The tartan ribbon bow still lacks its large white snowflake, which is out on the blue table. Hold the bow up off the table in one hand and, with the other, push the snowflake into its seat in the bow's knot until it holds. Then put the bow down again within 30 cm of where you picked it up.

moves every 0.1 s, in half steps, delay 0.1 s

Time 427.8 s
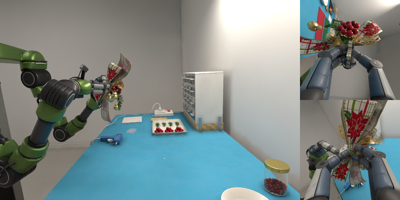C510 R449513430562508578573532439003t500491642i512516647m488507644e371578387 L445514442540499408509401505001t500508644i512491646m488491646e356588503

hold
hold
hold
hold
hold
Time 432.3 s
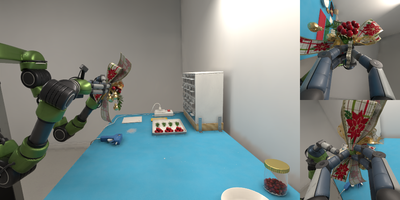C510 R449513429562508578573532439003t500491642i512516647m488507644e371578387 L444514441541501409508400503001t500508644i512491646m488491646e356588502

hold
hold
hold
hold
hold
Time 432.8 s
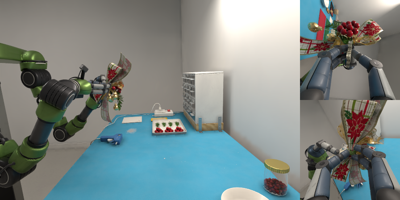C510 R449513429562508578573532439003t500491642i512516647m488507644e371578387 L444514441541501409508400503001t500508644i512491646m488491646e356588502

hold
hold
hold
hold
hold
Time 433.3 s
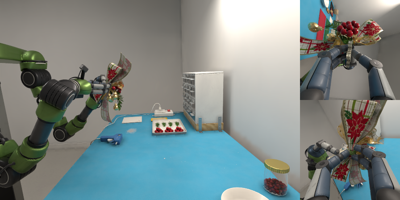C510 R449513429562508578573532439003t500491642i512516647m488507644e371578387 L444514441541501409508400503001t500508644i512491646m488491646e356588502

hold
hold
hold
hold
hold
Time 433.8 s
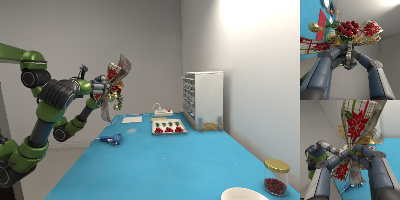C510 R449513429562508578573532439003t500491642i512516647m488507644e371578387 L444514441541501409508400503001t500508644i512491646m488491646e356588502

hold
hold
hold
hold
hold
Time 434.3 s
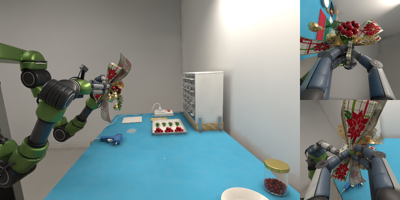C510 R449513429562508578573532439003t500491642i512516647m488507644e371578387 L444514441541501409508400503001t500508644i512491646m488491646e356588502

hold
hold
hold
hold
hold
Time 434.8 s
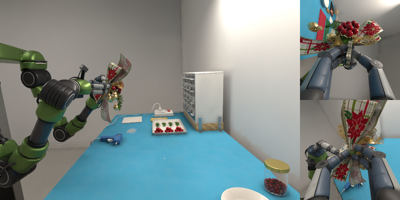C510 R449513429562508578573532439003t500491642i512516647m488507644e371578387 L444514441541501409508400503001t500508644i512491646m488491646e356588502

hold
hold
hold
hold
L496498497
